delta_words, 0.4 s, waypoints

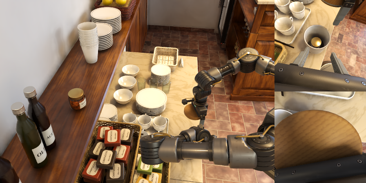R 340 1091 1053, 2 100 1, -19 0 98, 108. L 316 1087 866, -2 77 63, 100 0 3, 64. Camera 1255, 0 64 77, 100 0 0

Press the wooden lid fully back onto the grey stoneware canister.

R left 1 up 1 near 15 tipnear 1 tipleft 1 close 10 L right 4 up 2 near 9 tipaway 6 ccw 1
